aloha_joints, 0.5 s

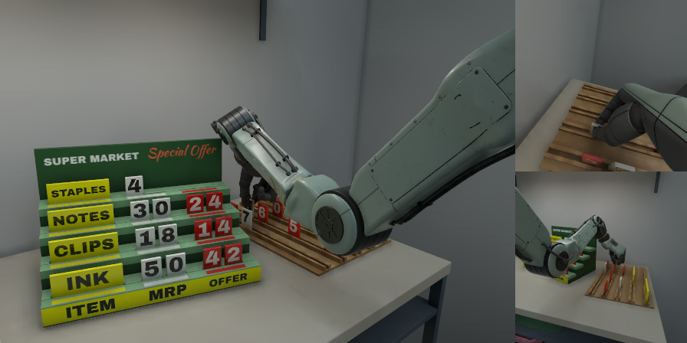R joints -14 35 78 -33 -92 93, 779 68 55, 35 16 -92, 22 -97 -8, 0, tips 20 46 149, 22 67 151, 8 52 90, -14 48 79. Torso joints 633. Base. Camera -169 424 416, 90 -35 -27, -36 -93 3
[-0.252, 0.607, 1.355, -0.578, -1.609, 1.619, 0.00, 0.020, 0.046, 0.149, 0.022, 0.067, 0.151, 0.008, 0.052, 0.090, -0.014, 0.048, 0.079, 0.633, 0.000, 0.000, 0.000]

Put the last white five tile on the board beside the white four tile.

[-0.260, 0.594, 1.455, -0.577, -1.659, 1.546, 0.00, 0.021, 0.060, 0.144, 0.024, 0.053, 0.145, 0.008, 0.052, 0.082, -0.014, 0.048, 0.073, 0.633, 0.000, 0.000, 0.000]
